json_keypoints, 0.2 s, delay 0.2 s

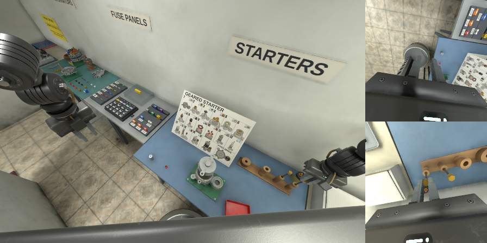R 267 -555 150, 0 0 -100, 63 77 0, 12. L 420 320 356, 0 0 -100, 72 -69 0, 26. Base. Camera 126 -5 777, 62 -4 -78, -6 -100 0
{"right": {"points": [267.3, -555.2, 269.6, 256.8, -567.4, 149.5, 277.3, -542.3, 149.6]}, "left": {"points": [420.1, 319.8, 475.9, 436.6, 303.9, 355.9, 403.8, 335.5, 355.9]}, "base": [0.0, 0.0, 0.000]}

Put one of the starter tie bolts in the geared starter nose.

{"right": {"points": [267.2, -555.4, 283.6, 258.4, -565.6, 163.6, 275.7, -544.5, 163.6]}, "left": {"points": [420.0, 320.1, 475.9, 436.6, 304.1, 355.9, 403.8, 335.8, 355.8]}}
